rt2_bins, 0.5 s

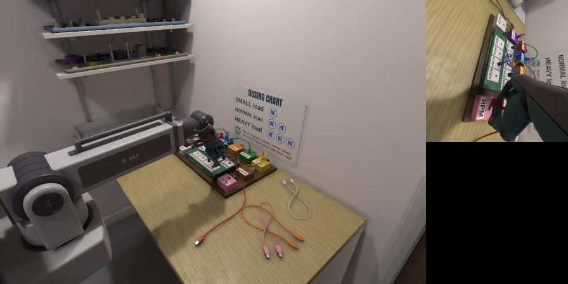R 610 -21 128, 4 -47 -88, 65 68 -33, 0, tips 18 37 104, 19 59 103, 7 32 70, -8 29 64, -17 31 56. Base. Camera 45 -591 693, 60 63 -49, 72 -70 -3

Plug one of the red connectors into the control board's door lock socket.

0 135 176 149 100 98 82 255 128 126 130 128 130 131 128 128 127 128 128 128 128 128 128 128 128 128
